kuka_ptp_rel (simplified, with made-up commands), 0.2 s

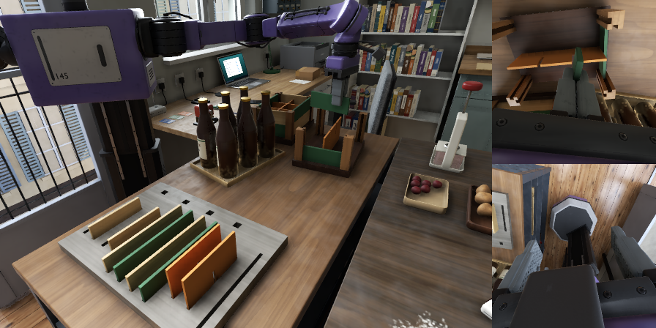R joints 156 53 56 108 -6 -125 111, 401 -240 413, 0 0 -100, -35 -94 0, 94. L joints 91 113 95 84 -51 -118 -132, 258 711 197, 0 -1 -100, 60 -80 1, 6. Torso joints 837. Base. Camera 1026 356 446, -87 9 -48, 13 99 -4

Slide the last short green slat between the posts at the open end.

L: PTP_REL {A1 0.54, A2 0.88, A3 0.65, A4 -7.11, A5 -0.33, A6 -0.98, A7 -2.36}
L: GRIP(0.2)
